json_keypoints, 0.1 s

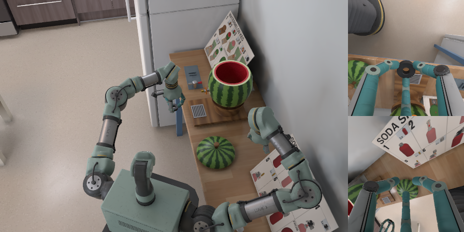R 420 -339 1110, 32 -11 -94, -80 50 -33, 33, tips 0 -25 146, 21 12 146, -21 12 146. L 617 128 941, 1 -3 -100, 37 93 -2, 34, tips 0 25 146, 22 -12 146, -22 -13 146. Base. Camera -492 -344 2286, 60 25 -76, 36 -93 -3
{"right": {"points": [381.2, -325.4, 1222.6, 440.9, -352.2, 1118.5, 398.2, -325.8, 1100.9], "thumb": [0.0, -24.7, 146.4], "index": [21.2, 12.1, 146.5], "middle": [-21.5, 12.4, 146.4]}, "left": {"points": [615.1, 132.1, 1061.4, 627.0, 153.5, 940.8, 606.7, 103.1, 942.1], "thumb": [0.0, 24.9, 146.0], "index": [21.5, -12.3, 146.2], "middle": [-22.3, -13.1, 146.2]}, "base": [0.0, 0.0, 0.000]}

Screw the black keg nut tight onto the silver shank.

{"right": {"points": [380.9, -324.9, 1222.7, 440.7, -351.9, 1118.7, 398.2, -325.6, 1101.0], "thumb": [0.0, -24.3, 146.4], "index": [20.9, 11.7, 146.1], "middle": [-21.6, 12.3, 146.4]}, "left": {"points": [615.7, 151.8, 1065.5, 636.3, 147.0, 945.7, 623.7, 109.8, 951.6], "thumb": [0.0, 13.5, 141.7], "index": [8.3, -3.6, 140.2], "middle": [-9.2, -4.8, 140.3]}, "base": [0.1, 0.0, 0.000]}
